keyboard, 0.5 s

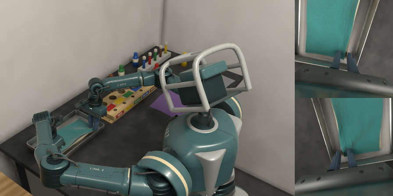R -213 1004 1155, -9 99 -15, -82 1 57, 20. L -342 1004 977, 9 99 14, 82 0 -57, 20. Base. Camera 1031, 2 58 81, 100 -4 0

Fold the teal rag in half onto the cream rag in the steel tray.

R> f3 L> f4
